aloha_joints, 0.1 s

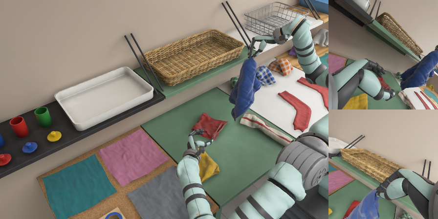R joints 66 31 -10 118 95 -128 106, 505 -76 422, 10 48 -87, 98 8 16, 0, tips 13 32 105, 18 40 105, 7 40 106. L joints 1 60 -10 114 142 -32 12, 426 223 208, 0 -99 -17, -100 0 0, 45, tips 13 -11 104, 18 -68 105, 3 -68 105. Torso joints 238. Base. Camera -146 796 1028, 64 -42 -65, -58 -81 -4
[0.011, 1.051, -0.171, 1.987, 2.481, -0.559, 0.202, 0.55, 0.013, -0.011, 0.104, 0.018, -0.068, 0.105, 0.003, -0.068, 0.105, 1.155, 0.549, -0.178, 2.054, 1.656, -2.237, 1.845, 0.00, 0.013, 0.032, 0.105, 0.018, 0.040, 0.105, 0.007, 0.040, 0.106, 0.238, 0.000, 0.000, 0.000]

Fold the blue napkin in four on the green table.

[0.010, 1.050, -0.172, 1.986, 2.481, -0.560, 0.201, 0.56, 0.013, -0.011, 0.104, 0.018, -0.069, 0.105, 0.003, -0.068, 0.105, 1.253, 0.537, -0.233, 1.993, 1.710, -2.254, 1.951, 0.00, 0.015, 0.055, 0.095, 0.017, 0.028, 0.099, 0.004, 0.033, 0.102, 0.238, 0.000, 0.000, 0.000]
